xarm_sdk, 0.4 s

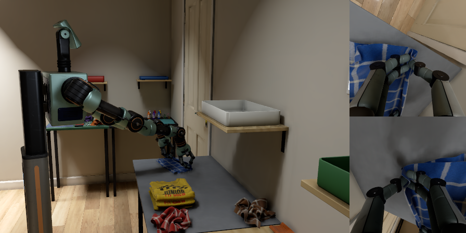R 724 -103 787, 37 5 -93, -92 15 -36, 0, tips 0 -9 144, 12 5 146, -12 3 146. L 709 114 787, 37 -1 -93, 91 19 37, 0, tips 0 9 145, 12 -4 145, -12 -4 146. Base. Camera -197 -1638 1413, 47 87 -18, 88 -47 1
right.set_servo_cartesian([723.7, -102.8, 786.9, -159.1, 6.0, -96.9])
right.set_gripper_position(0)
right.move_thumb(0.0, -8.7, 144.4)
right.move_index(11.5, 5.3, 145.8)
right.move_middle(-11.5, 3.5, 146.3)
left.set_servo_cartesian([709.3, 114.0, 786.6, 158.4, 4.5, 100.2])
left.set_gripper_position(0)
left.move_thumb(0.0, 8.9, 144.5)
left.move_index(11.5, -3.7, 144.7)
left.move_middle(-11.5, -3.6, 146.5)
base.move(0.0, 0.0, 0.0)

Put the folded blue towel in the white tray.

right.set_servo_cartesian([726.6, -103.0, 793.7, -159.1, 6.0, -96.9])
right.set_gripper_position(340)
right.move_thumb(0.0, -34.6, 145.6)
right.move_index(11.5, 33.3, 146.4)
right.move_middle(-11.5, 32.9, 146.4)
left.set_servo_cartesian([711.1, 114.6, 792.9, 158.4, 4.5, 100.2])
left.set_gripper_position(344)
left.move_thumb(0.0, 34.7, 145.6)
left.move_index(11.5, -33.8, 146.7)
left.move_middle(-11.5, -33.1, 146.9)
